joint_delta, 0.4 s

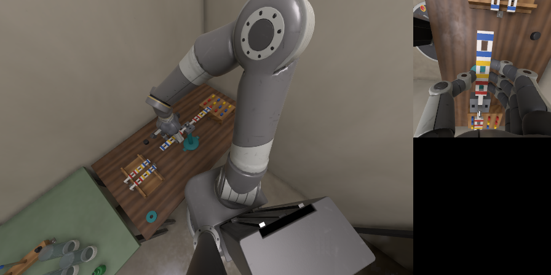R joints 35 20 66 131 -40 49 8, 419 163 224, 3 2 -100, 88 48 4, 22, tips 0 -23 175, 30 23 178, 0 22 178, -30 22 178. Torso joints 756. Base. Camera 3 133 868, 47 -18 -86, -36 -93 0

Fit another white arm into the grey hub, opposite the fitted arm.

R498501498501499498503503t500498500i500502500m500502500r500502500 B500500500
